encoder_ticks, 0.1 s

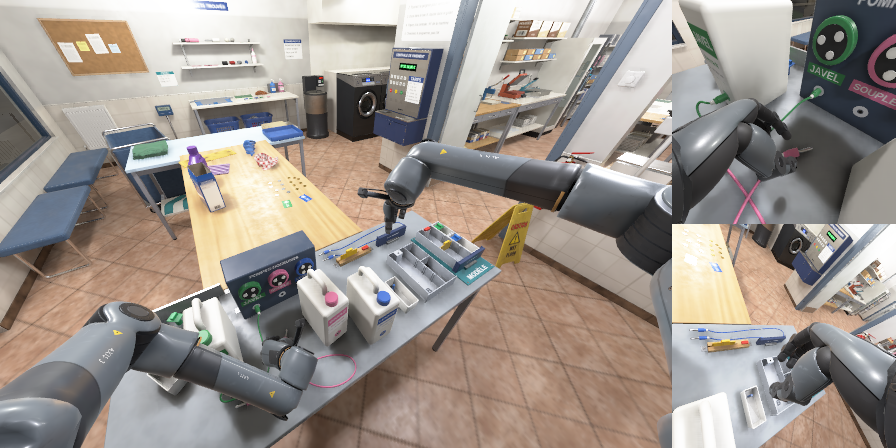R joints 88 57 -83 86 -114 67 -112, 656 -131 1268, 0 -1 -100, 97 -23 0, 34, tips 17 22 124, 26 72 124, 6 72 124, -13 40 67. L joints 48 41 -111 102 17 -89 -147, 448 189 935, 59 -7 -81, 6 -99 13, 15, tips 16 -25 123, 25 -68 125, 6 -44 75, -13 -40 67. Torso joints 921. Base. Camera 136 3 1687, 77 3 -63, 4 -100 0
3051,2701,1108,3023,752,2811,769,34,17,22,124,26,72,124,6,72,124,-13,40,67,2597,2518,785,3204,2241,1035,372,15,16,-25,123,25,-68,125,6,-44,75,-13,-40,67,921,0,0,2048

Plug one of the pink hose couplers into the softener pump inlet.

3051,2700,1108,3023,751,2811,769,34,17,21,123,26,73,124,6,72,124,-13,40,66,2595,2510,792,3199,2259,1022,369,15,16,-25,123,26,-68,125,6,-44,74,-13,-41,66,921,0,0,2048
